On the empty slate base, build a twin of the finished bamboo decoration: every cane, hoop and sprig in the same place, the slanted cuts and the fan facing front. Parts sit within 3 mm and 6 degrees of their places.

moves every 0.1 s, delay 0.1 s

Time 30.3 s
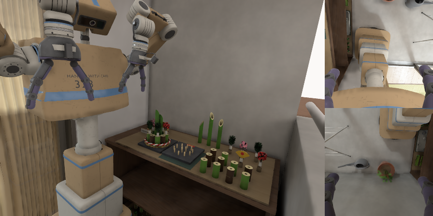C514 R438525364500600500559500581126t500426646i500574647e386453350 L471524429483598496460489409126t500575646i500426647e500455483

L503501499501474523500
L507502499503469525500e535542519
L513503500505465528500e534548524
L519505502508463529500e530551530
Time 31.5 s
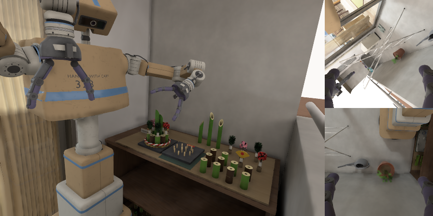C514 R438524364500600500559500581126t500426646i500574647e385453350 L505543440435546439563577492126t500575646i500426647e526512530

L539544562530457535500
L534541568530458533500
L528535572529460530500
L524530575529461528500e474482538
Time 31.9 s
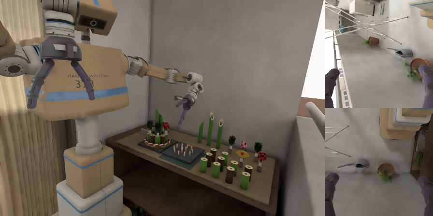C514 R438524365500600500559500581126t500426646i500574647e386453350 L526564472460552425494580559126t500575646i500426647e511514561

L518522572528464525500e477476529
L515516571528465523500e480469522
L512509565526468519500e485466516
L509502557524472515500e489465510
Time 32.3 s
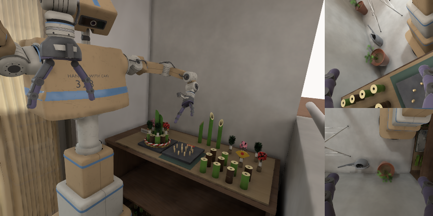C514 R438525365500600500559500581126t500426646i500574647e386453350 L534572499475569432443546568126t500575646i500426647e504505570

L507497549521475512500e492466503
L506495542520477510500e496468498
L506492534518480508500e499471495
L504492526515484507500e502475492
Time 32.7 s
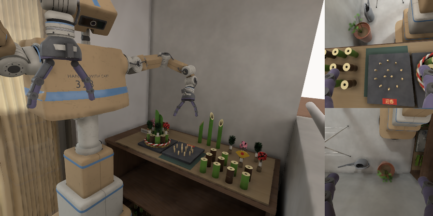C514 R438524365500600500559500581126t500426646i500574647e386453350 L539571520484585449415515551126t500575646i500426647e500489572

L504492520512487505500e503479491
L503493515509490503500e503484492
L501494510507493502500e502488494
L500495506505495501500e502492495
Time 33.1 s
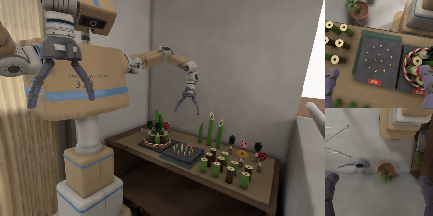C514 R438524365500600500559500581126t500426646i500574647e386453350 L542569528487591461407502536126t500575646i500426647e500480569

hold
hold
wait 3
L497497500
hold
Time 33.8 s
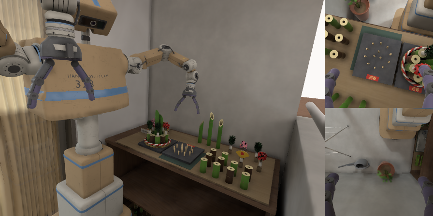C514 R438524365500600500559500581126t500426646i500574647e386453350 L542568529488592464406500533126t500575646i500426647e500478568

L497497500
hold
hold
hold
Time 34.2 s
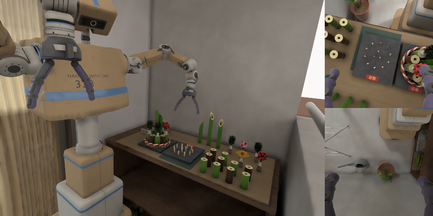C514 R438524365500600500559500581126t500426646i500574647e386453350 L542568529488592464406500533126t500575646i500426647e500477568

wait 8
L498499501t500499500i500501500
L496503505501500500500t500488500i500512500
L494507511502501499500
L492510515502502499500t500490500i500511500
L490512518503502499500t500493500i500511500
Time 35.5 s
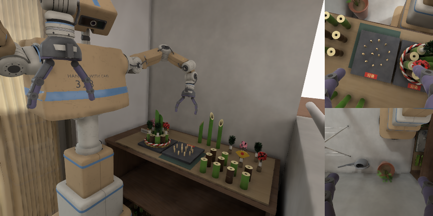C514 R438524365500600500559500581126t500426646i500574647e386453350 L540571534488593466406500534107t500562646i500438647e499478569

L490514521504502499500t500494500i500511500
L489516523504503499500t500495500i500511500
L489518525504503499500t500494499i500511499
L489518526504502498500t500493500i500511495
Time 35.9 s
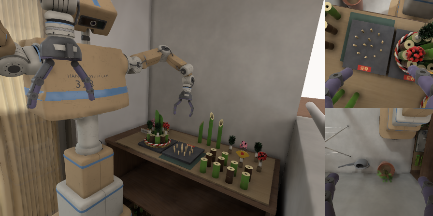C514 R438524365500600500559500581126t500426646i500574647e386453350 L537578542488595470407500537088t500556646i500450647e498479570

L488518527504503498500t500492500i500512490
L488518526504503498500t500492499i500513485
L488519526504503498500t500492496i500511489
L488518526504503498500t500492492i500510494
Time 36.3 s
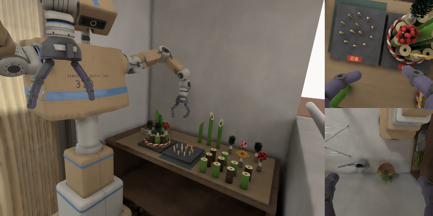C514 R438524365500600500559500581126t500426646i500574647e386453350 L533588556489597477409500542058t500544645i500469632e497481572

L488518525504502498500t500491489i500502498
L488518525504502498500t500489488i500505499
L489518526504503498500t500491492
L489518526504503498500t500493496i500503500
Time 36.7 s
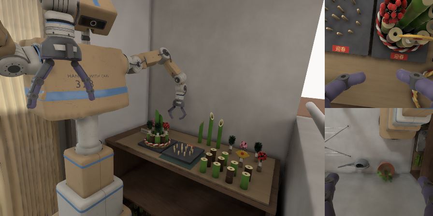C514 R438524365500600500559500581126t500426646i500574647e386453350 L529595566491598482410500545041t500532632i500474631e497483573

L488519526504503498500t500495499
L488518526504503498500t500504504i500502500
L489518526504502498500t500502502i500505498
L489518526504502498500t500497499i500499500
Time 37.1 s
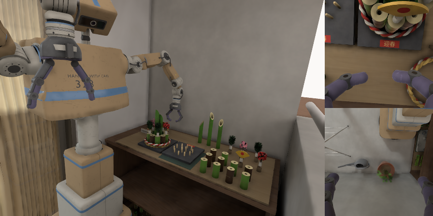C514 R438524365500600500559500581126t500426646i500574647e386453350 L525605579493599488413500549036t500530633i500478630e497489574

L488518526504503498500t500494497i500498500
L488518525504503497500t500496498
L489518525504503497500
L489518525504502498500
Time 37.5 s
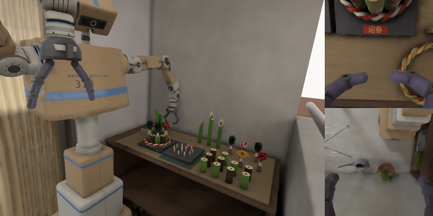C514 R438524365500600500559500581126t500426646i500574647e386453350 L521613589495600492415500552032t500525630i500476630e498494575

L489518525504502498500
L490516523504503497500
L490514520
L491512518503502498500
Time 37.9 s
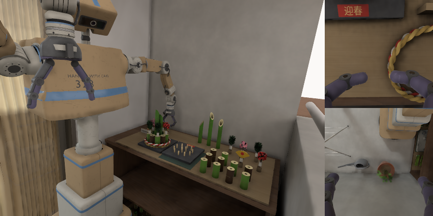C514 R438524365500600500559500581126t500426646i500574647e386453350 L517621600498600497417500556032t500525630i500476630e498502575

L493510515
L494508512502501499500
L496503507
L498500502501500499500
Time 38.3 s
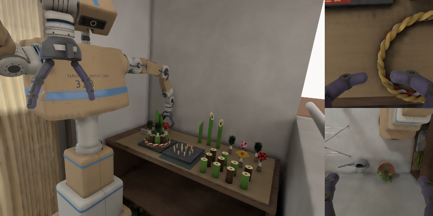C514 R438524365500600500559500581126t500426646i500574647e386453350 L515626606499600500418499557032t500525630i500476630e497509575

hold
hold
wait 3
L499498500
hold
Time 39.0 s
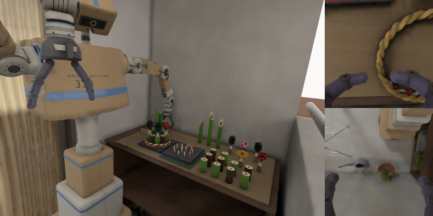C514 R438525365500600500559500581126t500426646i500574647e386453350 L515626606500600500418500557032t500525630i500476630e497509575

hold
L498510500t500496500i500504500
L497521500
L498522500t500496500i500504500
L499517499t500497500i500504501
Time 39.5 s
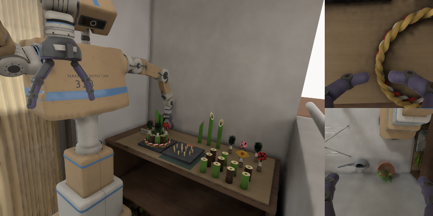C514 R438525365500600500559500581126t500426646i500574647e386453350 L515632606500600500418500557025t500521630i500479630e496515575

L499509499i500504501
Lt500497500i500505500
Lt500497500i500505500
Lt500497500i500505500
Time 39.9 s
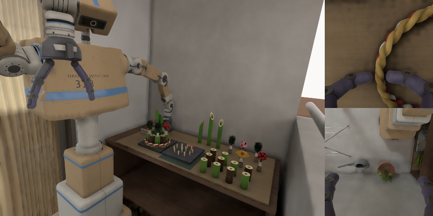C514 R438525365500600500559500581126t500426646i500574647e386453350 L515636606500600500418500557016t500517630i500485631e495520574

Lt500497500i500505500
Lt500496500i500505500
Lt500499500i500501500
L498497500t500499498i500504497
L498489500t500497497i500508495
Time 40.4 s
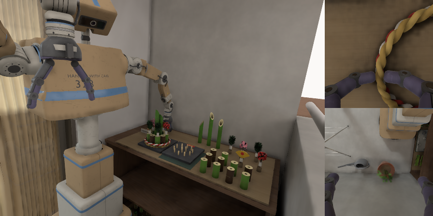C514 R438525365500600500559500581126t500426646i500574647e386453350 L515636606500600500418500557010t500515631i500488631e495520574

L499479499t500495496i500510494
L499470498
L499464497t500493497i500509496
L500462491500502500500
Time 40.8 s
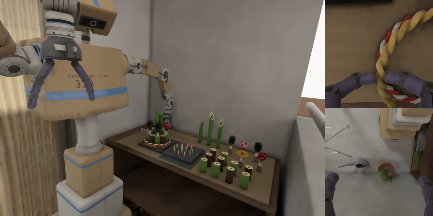C514 R438524365500600500559500581126t500426646i500574647e386453350 L515628606500600501418500557008t500515629i500490629e497511575

L500464485499503500500
L500468478499505501500
L501471473499506501500
L501479476500505501500
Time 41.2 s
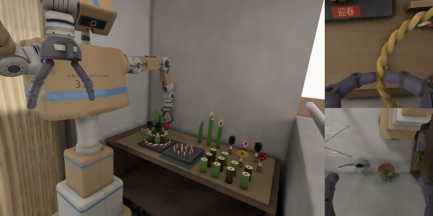C514 R438525365500600500559500581126t500426646i500574647e386453350 L515613600500600501420500560008t500514630i500490630e497494575

L501486482500503500500
L500493491
hold
hold
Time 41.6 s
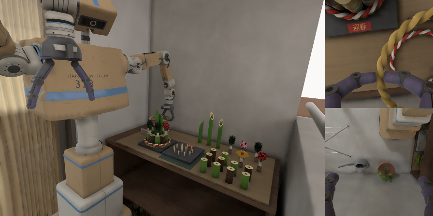C514 R438525365500600500559500581126t500426646i500574647e386453350 L516607592500600501423499564008t500514630i500490630e497486574

L498498499499500500500
L498498499
hold
hold
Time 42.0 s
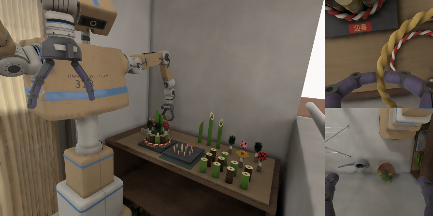C514 R438525365500600500559500581126t500426646i500574647e386453350 L516607592500600500424500564008t500514630i500490630e497486574

B505501499
B515501500
B525502500
B533503500
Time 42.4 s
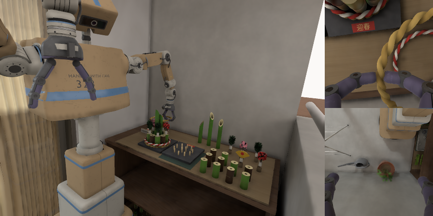C514 R441524363500600500559500581126t500426646i500574647e388453348 L519607590500600500423500564008t500514630i500490630e499486572

B538503501
B541503501
B539503500
B535503500
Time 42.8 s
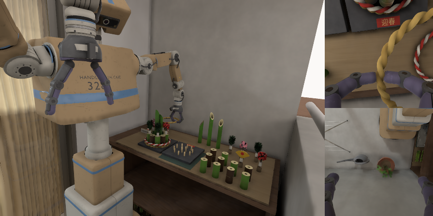C514 R456525354499600500559500581126t500426646i500574647e402453340 L534607581500600500423500564008t500514630i500490630e513486564

L497498501 B529502500
B521501500
B510501500
hold
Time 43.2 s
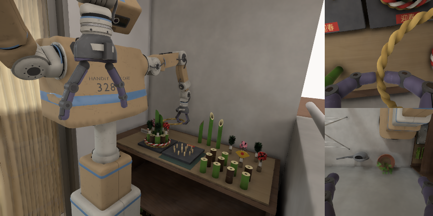C514 R465525348499600500559500581126t500426646i500574647e412453333 L543607575500600500423500564008t500514630i500490630e523486558

hold
hold
hold
hold
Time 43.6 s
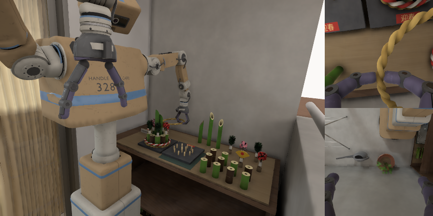C514 R465524348500600500559500581126t500426646i500574647e413453333 L543607576500600500423500564008t500514630i500490630e524486557

L500498501 B500499500
L501498504t500494496i500508497 B500496500
L502498506 B500493500
R497499499 L503498507 B500491500
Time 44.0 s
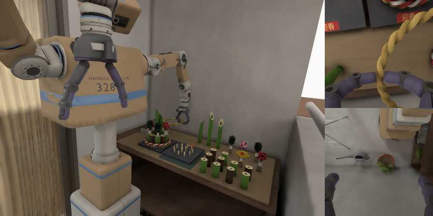C514 R464524347500600500559500581126t500426646i500574647e412453332 L543607576500600500423500564008t500514630i500490630e523486556

L505498509 B500488500
L506498510 B500486500
L506498510 B500486500
L507499511 B500486500
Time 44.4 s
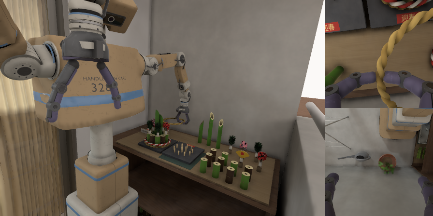C514 R461524343500600500559500581126t500426646i500574647e410453328 L543607576500600500423500564008t500514630i500490630e521488553

L507499511 B500487500
L505498509 B500488500
L504498508 B500490500
L502498506 B500493500
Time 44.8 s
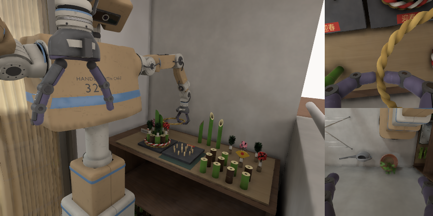C514 R458524339500600500559500581126t500426646i500574647e407453324 L543607575500600500423500564008t500514630i500490630e518491549

L501499503 B500495500
hold
hold
hold
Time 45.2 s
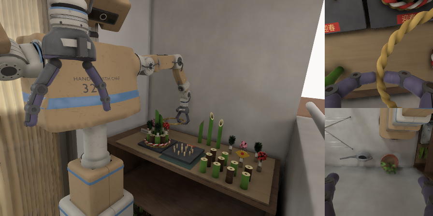C514 R457524337500600500559500581126t500426646i500574647e405453322 L543607575500600500423500564008t500514630i500490630e517492547

L506498491500502500500
L515498481500504500500
L522497471500506500500
L526496463500507500500
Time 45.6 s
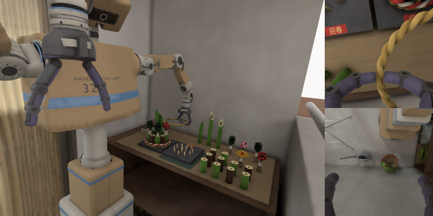C514 R457524337500600500559500581126t500426646i500574647e405453322 L548607570500600500426500567008t500514630i500490630e518492546

L525493456500509500500
L519489453500510500500
L512485451500511500500
L506483451500512500500
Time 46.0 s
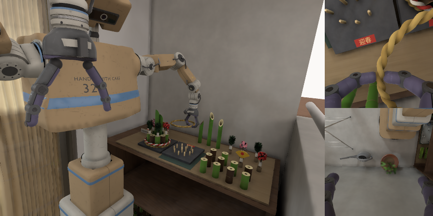C514 R457524337500600500559500581126t500426646i500574647e405453322 L557604550500600500436500577008t500514629i500490630e520491545

L503482451500512500500
L502481450500512500500
L500482450500512501500
L499484449499512501500
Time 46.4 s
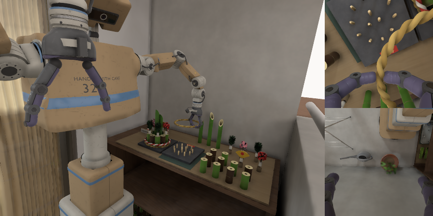C514 R457524337500600500559500581126t500426646i500574647e405453322 L559597529500600501451500587008t500514629i500490630e521489543

L496494453499510500500
L493504457500508500500
L488518463500506500500e500574496
L484531470500504500500e502554489
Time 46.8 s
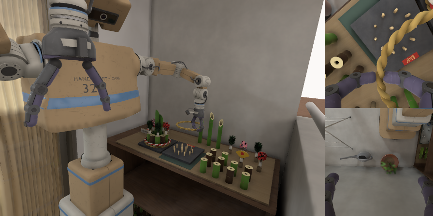C514 R457525337500600500559500581126t500426646i500574647e405453322 L557597509500600500464500593008t500514629i500490631e522504544

L483539472e504537487
L483539477500501500500e504527487
L485532483e502520490
L488525488
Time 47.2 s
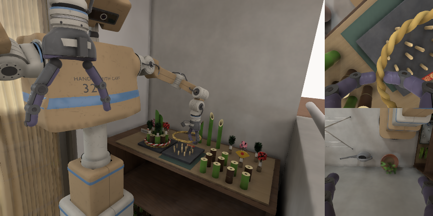C514 R457524337500600500559500581126t500426646i500574647e405453322 L550614498500600500467500595008t500514629i500490631e523522539

L493513494
L496504498
hold
hold
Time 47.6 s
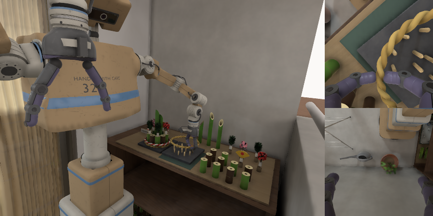C514 R457524337500600500559500581126t500426646i500574647e405453322 L548619496500600500467500594008t500514629i500490631e523527537

L498505500500498500500
L497512500500497501500i500509495
L497517500
L498520500500499500500
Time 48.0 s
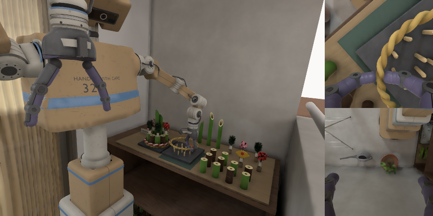C514 R457524337500600500559500581126t500426646i500574647e405453322 L547624496499600500465499594008t500514629i500490630e522530535

L499520500
L499518500
L498515500
L498513500
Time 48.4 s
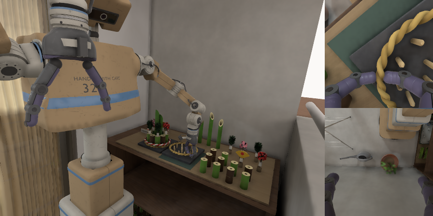C514 R457524337500600500559500581126t500426646i500574647e405453322 L547632496499600500464499593008t500514629i500490630e521534534

L499508500
L499501500
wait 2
Lt500497498i500505498
Lt500499500i500501500
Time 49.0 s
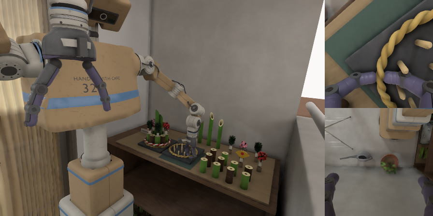C514 R457524337500600500559500581126t500426646i500574647e405453322 L547635496499600500464500593008t500515629i500490630e521536533

Lt500502500i500498500
Lt500504500i500496500
L499499499t500510500i500488500
Lt500512501i500485500
Lt500512502i500485501
Lt500508502i500489500
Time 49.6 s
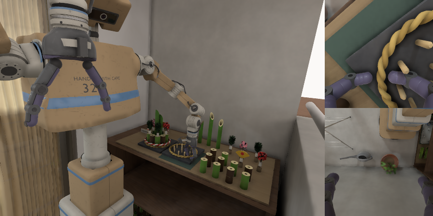C514 R457524337500600500559500581126t500426646i500574647e405453322 L547635496499600500464500593027t500524629i500480630e521536533

Lt500506502i500494500
Lt500498501i500501501
Lt500504503i500503500
Lt500498499i500510499
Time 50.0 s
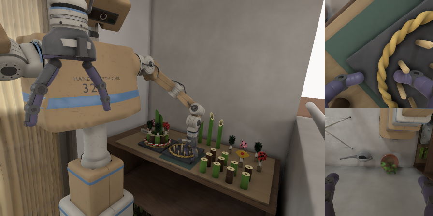C514 R457524337500600500559500581126t500426646i500574647e405453322 L547635496499600500464499593042t500530630i500471630e521536533

Lt500496498i500512497
hold
Lt500495499i500506498
Lt500499502i500494503
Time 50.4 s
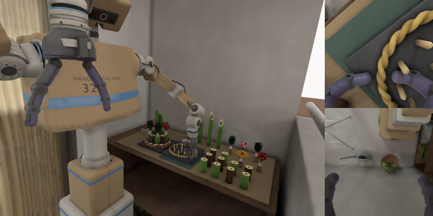C514 R457524337500600500559500581126t500426646i500574647e405453322 L547635496499600500464499593027t500526629i500482628e521536533

hold
hold
L499493500
L499483501i500497501
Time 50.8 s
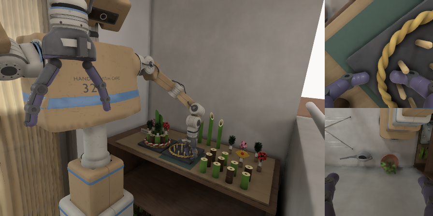C514 R457524337500600500559500581126t500426646i500574647e405453322 L547635496499600500464499593029t500524630i500478630e521536533

L498475508i500499500
L497472519
L497474533
L496480543
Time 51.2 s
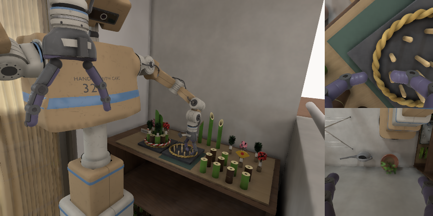C514 R457524337500600500559500581126t500426646i500574647e405453322 L547626500499600500464500593032t500525631i500476631e521528538

L496484548
L496484550500501500500t500500499
L496484550
L496483551
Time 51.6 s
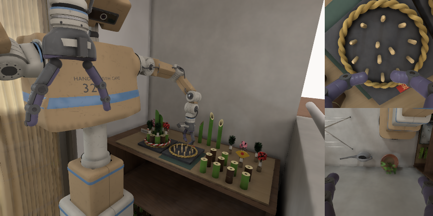C514 R457524337500600500559500581126t500426646i500574647e405453322 L546619520499600501465499594032t500525630i500476631e521508545

L494485550
L492486551500501499500
L489488551
L486490551
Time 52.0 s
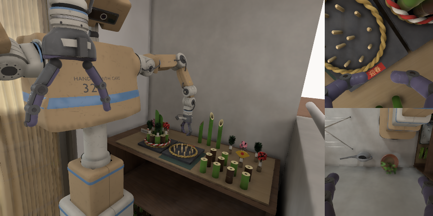C514 R457524337500600500559500581126t500426646i500574647e405453322 L544612545499600501466499594032t500525630i500476631e522489543

L484494548
L481496548
L477499546500501500500
L473503544
